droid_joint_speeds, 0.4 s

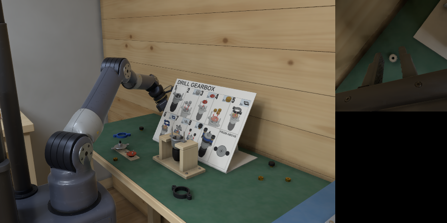R joints -33 61 42 -35 68 -100, 687 266 47, 46 -33 -82, -59 -81 0, 28. Torso joints 378. Base. Camera -193 -830 492, 58 77 -28, 80 -60 -1

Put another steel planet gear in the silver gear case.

[0.00, 0.03, -0.01, 0.00, -0.02, 0.01, 0.74, 0.000, 0.000, 0.000, 0.000]
